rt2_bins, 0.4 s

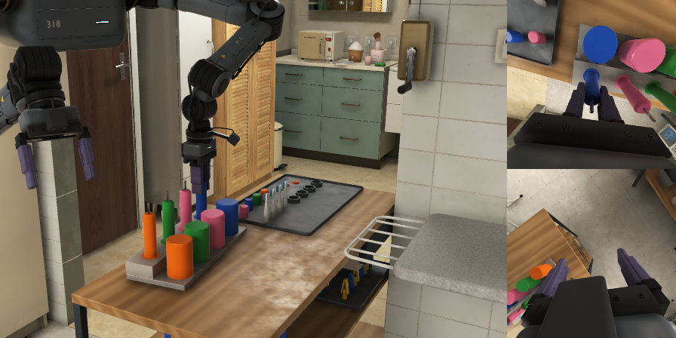R 507 -302 294, 44 -10 -89, -15 -99 3, 94. L 345 160 127, 0 0 -100, 40 -92 0, 27. Camera 1459 -793 619, -67 69 -29, 72 70 1

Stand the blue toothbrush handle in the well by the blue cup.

0 128 128 128 128 128 128 0 128 128 128 128 128 128 141
